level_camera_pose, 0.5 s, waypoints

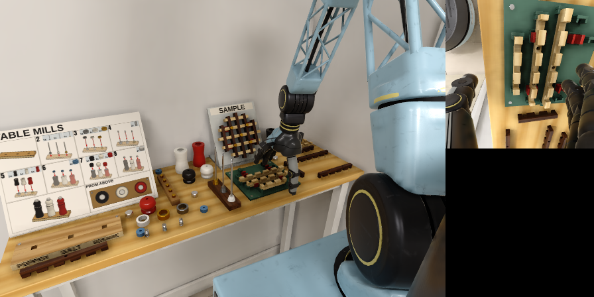R 190 483 779, -7 99 14, -43 -16 89, 140, tips 0 -82 179, 30 95 176, 0 82 180, -30 95 176. Base. Camera 547, 0 44 90, 100 1 0
R548621445493599514457484589140t500500500i500500500m500500500r500500500 B500500500

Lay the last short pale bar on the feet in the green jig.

R548618445493599514457484589150t500495497i500490503m500502498r500489502
